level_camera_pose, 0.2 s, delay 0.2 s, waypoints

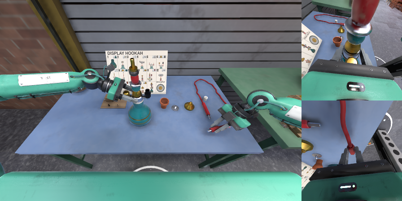R 325 468 235, -43 89 -12, 28 1 -96, 22. L -73 356 350, 90 44 -6, -6 0 -100, 53. Base. Head 0 48. Camera 543, 0 74 67, 100 0 0
R581617309457589488528501404022 L482589338590544494494500400053 B500500500 E500500

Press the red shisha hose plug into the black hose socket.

R564600316492599490582501443000 L482591338589545496495501400043
